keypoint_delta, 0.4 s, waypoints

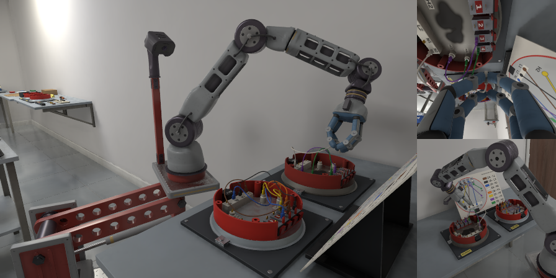R 396 258 806, -39 85 -36, 67 -1 -74, 0, tips 20 -8 143, 18 7 145, -18 8 147, -18 -7 146. Base. Camera 414, -1 27 96, 100 2 0

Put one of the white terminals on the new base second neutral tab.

R439433531543527538543527538t499534474i500451452m500500500r500500501 B500500500
